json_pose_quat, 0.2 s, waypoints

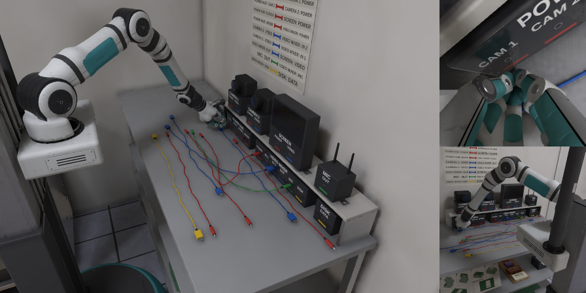R 721 318 34, 69 0 -72, -72 0 -69, 3, tips 0 -9 149, 11 -4 151, 6 7 150, -6 9 152, -9 -2 151. Base. Camera 181 -922 755, 33 78 -53, 92 -39 0
{"arm": {"position": [0.721, 0.318, 0.034], "rotation": [0.265, -0.657, 0.655, -0.263], "gripper": 0.003, "thumb": [0.000, -0.009, 0.149], "index": [0.011, -0.004, 0.151], "middle": [0.006, 0.007, 0.150], "ring": [-0.006, 0.009, 0.152], "little": [-0.009, -0.002, 0.151]}, "base": [0.000, 0.000, 0.000]}

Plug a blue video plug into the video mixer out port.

{"arm": {"position": [0.724, 0.317, 0.027], "rotation": [0.267, -0.657, 0.654, -0.263], "gripper": 0.000, "thumb": [0.000, -0.002, 0.145], "index": [0.003, -0.001, 0.144], "middle": [0.002, 0.003, 0.145], "ring": [0.002, -0.001, 0.147], "little": [0.001, 0.001, 0.147]}}
